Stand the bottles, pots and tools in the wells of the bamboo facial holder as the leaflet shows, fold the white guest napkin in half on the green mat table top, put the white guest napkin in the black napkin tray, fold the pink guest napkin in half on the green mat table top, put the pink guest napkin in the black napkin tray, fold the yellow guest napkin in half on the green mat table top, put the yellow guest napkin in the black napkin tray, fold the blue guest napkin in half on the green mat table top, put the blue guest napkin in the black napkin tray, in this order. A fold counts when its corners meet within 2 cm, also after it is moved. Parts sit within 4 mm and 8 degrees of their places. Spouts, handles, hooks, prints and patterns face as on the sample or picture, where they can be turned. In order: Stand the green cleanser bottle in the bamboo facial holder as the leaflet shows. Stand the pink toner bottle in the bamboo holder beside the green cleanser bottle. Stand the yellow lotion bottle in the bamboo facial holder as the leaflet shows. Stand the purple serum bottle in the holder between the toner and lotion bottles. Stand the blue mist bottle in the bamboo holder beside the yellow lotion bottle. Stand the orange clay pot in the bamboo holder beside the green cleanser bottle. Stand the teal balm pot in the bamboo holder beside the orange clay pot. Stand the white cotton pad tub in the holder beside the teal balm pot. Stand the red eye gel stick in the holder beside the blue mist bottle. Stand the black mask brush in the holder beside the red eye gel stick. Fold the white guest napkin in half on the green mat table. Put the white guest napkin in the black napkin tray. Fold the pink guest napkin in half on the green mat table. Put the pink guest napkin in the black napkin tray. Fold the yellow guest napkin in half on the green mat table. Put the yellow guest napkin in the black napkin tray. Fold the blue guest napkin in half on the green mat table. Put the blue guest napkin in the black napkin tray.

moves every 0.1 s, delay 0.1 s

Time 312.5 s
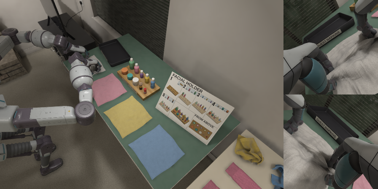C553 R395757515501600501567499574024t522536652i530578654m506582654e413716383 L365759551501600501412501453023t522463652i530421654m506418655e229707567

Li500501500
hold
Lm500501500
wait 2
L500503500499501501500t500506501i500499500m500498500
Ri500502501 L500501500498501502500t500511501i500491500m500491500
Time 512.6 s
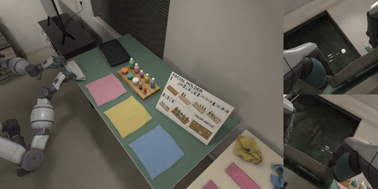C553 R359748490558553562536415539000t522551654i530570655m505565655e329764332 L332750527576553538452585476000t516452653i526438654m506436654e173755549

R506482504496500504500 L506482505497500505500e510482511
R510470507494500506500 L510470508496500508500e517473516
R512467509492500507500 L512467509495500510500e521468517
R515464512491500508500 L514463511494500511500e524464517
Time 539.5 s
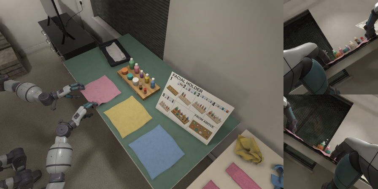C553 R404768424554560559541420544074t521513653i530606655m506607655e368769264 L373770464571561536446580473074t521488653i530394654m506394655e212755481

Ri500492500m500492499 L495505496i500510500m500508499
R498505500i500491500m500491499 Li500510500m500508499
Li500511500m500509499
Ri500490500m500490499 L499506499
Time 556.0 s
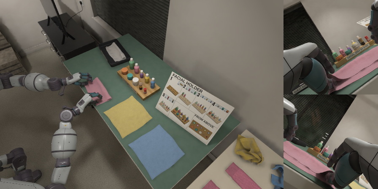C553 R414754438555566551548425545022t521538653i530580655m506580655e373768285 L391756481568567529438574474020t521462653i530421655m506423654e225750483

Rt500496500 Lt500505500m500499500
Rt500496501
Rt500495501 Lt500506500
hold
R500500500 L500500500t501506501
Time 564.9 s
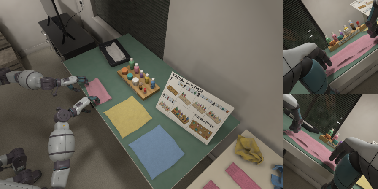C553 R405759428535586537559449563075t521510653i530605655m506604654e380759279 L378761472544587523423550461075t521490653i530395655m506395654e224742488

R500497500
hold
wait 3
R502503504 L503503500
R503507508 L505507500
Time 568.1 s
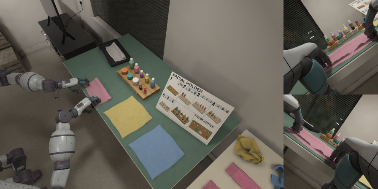C553 R406764430536585538558448562078t521510653i530607655m506608655e378761280 L379766472546585524424552462078t521490653i530393654m506391655e224745486

R495509496m500493500 L494509495i500503500
R494508496 L494508494m501509500
Ri501494500m500489499 L496508496i500505500m500511499
Ri501493501 L498508498
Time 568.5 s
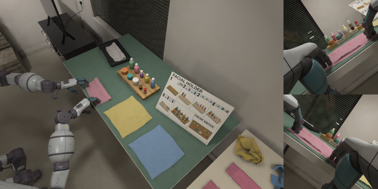C553 R404765428536585538558448562080t521510653i530610654m506611655e377762278 L377766470546585523424552462080t521490653i530392654m506389655e222745486

Ri501492500m501487498 Li500506500m500513499
Rm501487498
Ri500492500m500487498 Lm500514499
Ri500492500m500487499
Ri500491501m500487499 Li500506501m500514499
R499506500m500486499 L500506500m501515499
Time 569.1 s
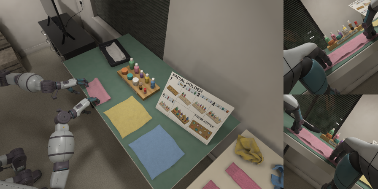C553 R404765428536585538558448562078t521510653i530608654m506609654e377762278 L377766470547585523424552462078t521490653i530393654m506391655e222745486

R500504501 L500504501
Ri499491500 Li500505500m501514498
L500506500
hold
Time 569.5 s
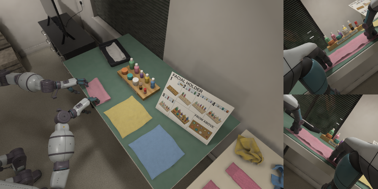C553 R404764429536585538558448562074t521510653i529604655m506604654e378761279 L377765470546586523423552462074t521490653i530396655m506396654e222745486

Ri500495500 Li500502500m500510499
Li500501500
R500506500499500501500m501491499 L501507501499500501500m499509499
R503507502502500498500i500496499 L503507503501500498500i500500499
R506507505505500496500m501492499 L506507505503499494500m499508499
R507506506506500495500i500498499m500494499 L507507507503499492500i500498500m500506500
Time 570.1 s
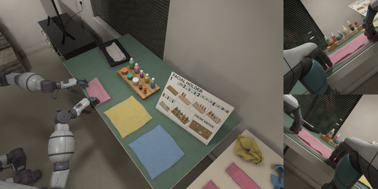C553 R405764429538583540557445561072t521510653i530602654m506602654e376763278 L377765471549584525425555463072t521490653i530397654m506399653e222747485

R508506507507500494500i500501500m500498500 L508506508503499492500i500497500m500502500
R509505507507500494500i500504500m499501501 L509506508504500492500m500499501
R509504507507500494500i500505500m499504501 L509505507504500492500m500497501
R509503507507500494500i500504500m499506501 L508503507504500492500m500496501
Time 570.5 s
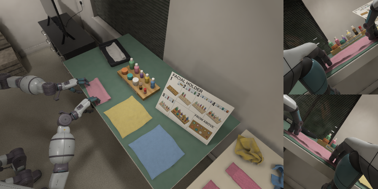C553 R408765431544576547552435556070t521510653i530602654m506597653e373767277 L380766473557577529431564466072t521490653i530394654m506402653e221752482

R507502507506500495500m500506501 L507501507504500493500m500495501
R507499506504500497500m500505501 L507499506m500495501
R507499504m500503500 L506499505m500496500
R505500502m500502500
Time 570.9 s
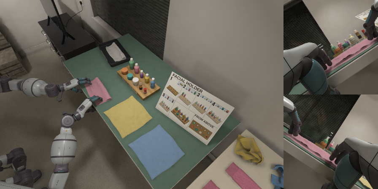C553 R411765434549570553548428551075t521510653i530606654m506604655e369771278 L384766475564570532437571469076t521491653i530394654m506396655e221757479

L503501502t500496500
L502501502
Lt500494500
R500499500 L501499502t500493500
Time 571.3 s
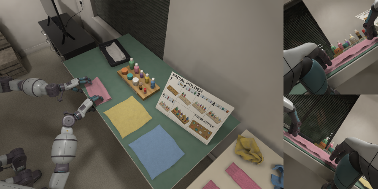C553 R413765435549569553548428550076t521510653i530606654m506606655e369771279 L385766476564570532437571469080t521494653i530394654m506394654e221757479

R500494500 L501494501
R500491500 L501490501t500492501
R499491499 L500489500
R496492497 L497488498t499488501
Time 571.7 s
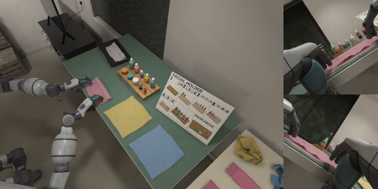C553 R413763435549569553548428550079t521507653i530606654m506606655e370771279 L385765476564570532438572469083t522497653i530394654m506394654e221757479

R491494493 L493489495t499485501
R488496491t500505500 L491491493500500500500t499484501
R488498491t501506501e500498492 L490492493t499484500e494494504
R492499493t500504500 L492494494t500484500
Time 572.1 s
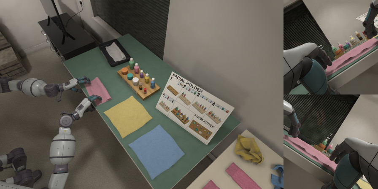C553 R409761432549569553547428550076t521510653i530606654m506606655e370771276 L382764474565568533439573469079t521494653i530394654m506394654e219757479

R496501497t500501500 L495497497
R499503499t500499500 L498499498t499485500
R499502500t500498500
hold
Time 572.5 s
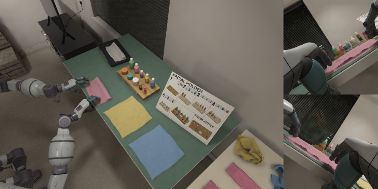C553 R408762432549569553548428550075t521510653i530606654m506606655e369771276 L381764473565569532438573469076t521490654i530394654m506394654e218757479

hold
Lt500488499
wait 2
R500499499
hold
R499499499 Lt500489499
R499499499
hold
R500501499 L499498499
R499506499 L499503499
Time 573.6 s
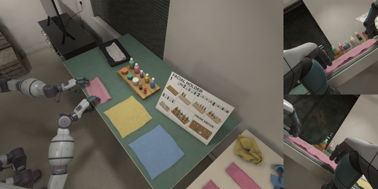C553 R408762431549569553548428550076t521510653i530606654m506606655e369771275 L381764473565569532438573469075t521489653i530394654m506394654e218757479

R499511500 L499508499
R499512500 L499510499t500491499
R500510500 L499510500t501495500
L500507500t500500501
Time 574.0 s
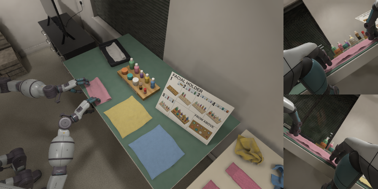C553 R408766431549569553548428550076t521510653i530606654m506606655e367773275 L381767473565569532438572469066t521480652i530394654m506394654e218759478

R501501501 Lt500507501
R503499503 L502501502t500509500
R506500504 L504501504t500508500
R508500505 L506500505
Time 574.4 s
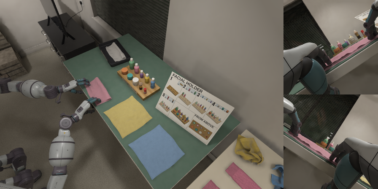C553 R409767432549569553548428550076t521510653i530606654m506606655e367773276 L382768474564570532438572469074t521488653i530394654m506394654e218759478

R508500505 L505500504e505497502
R507500505 L505500504
R505500504 L503500503
Re503497502 L502501501
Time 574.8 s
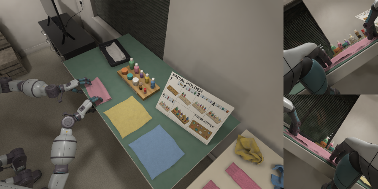C553 R412767434549569553548428550076t521510653i530606654m506606655e368773278 L384768475564570532438572469076t521490653i530394654m506394654e220758479

R501498501 L501499500
R500494500 L500494500
R499491499 L499491499
R495492496 L495493497
